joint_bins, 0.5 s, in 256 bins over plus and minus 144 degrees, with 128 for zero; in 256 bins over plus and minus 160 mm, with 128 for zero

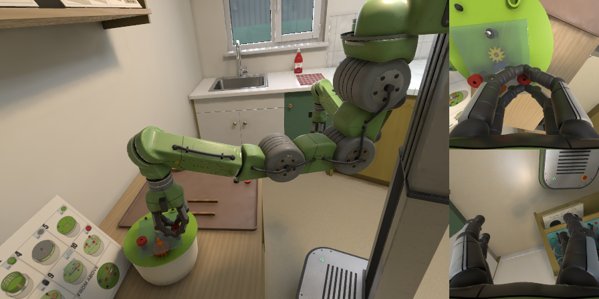R joints 48 -31 38 112 106 164 -32, 251 -384 35, 0 0 -100, 0 100 0, 126, tips 18 -74 147, 18 74 147, -18 74 147, -18 -74 147. L joints 36 12 69 32 119 149 120, 484 496 161, 0 0 -100, -80 -61 0, 0, tips 19 3 145, 18 -4 146, -18 -2 146, -18 5 147. Torso joints 746. Base. Camera 101 813 647, 45 -74 -49, -88 -46 -12

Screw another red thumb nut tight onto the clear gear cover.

128 128 128 128 128 128 128 255 128 128 128 128 128 128 128 128 128 128 128 128 128 127 135 118 134 120 78 0 128 126 127 128 131 126 128 130 127 128 125 126 127 128 128 128
